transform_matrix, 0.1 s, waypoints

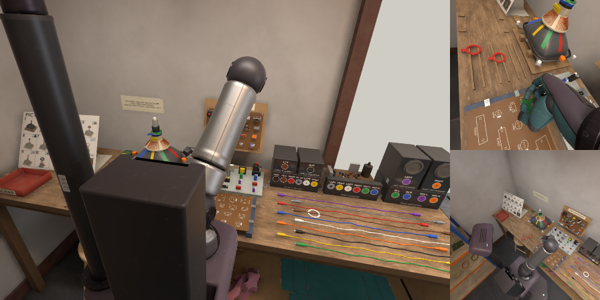R 453 141 99, -32 6 -95, 66 73 -18, 3, tips 17 33 107, 18 58 108, 7 45 63, -11 43 56, -22 41 51. Base. Camera -335 -149 708, 87 16 -46, 20 -98 3
matrix: -0.681 0.659 -0.321 0.453 0.680 0.731 0.059 0.141 0.273 -0.178 -0.945 0.099; gripper: 0.003; thumb: 0.017 0.033 0.107; index: 0.018 0.058 0.108; middle: 0.007 0.045 0.063; ring: -0.011 0.043 0.056; little: -0.022 0.041 0.051
base: 0.000 0.000 0.000

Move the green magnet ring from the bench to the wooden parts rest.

matrix: -0.856 0.415 -0.309 0.431 0.421 0.906 0.050 0.192 0.301 -0.088 -0.950 0.083; gripper: 0.000; thumb: 0.018 0.039 0.104; index: 0.019 0.052 0.105; ring: -0.010 0.043 0.057; little: -0.022 0.041 0.052
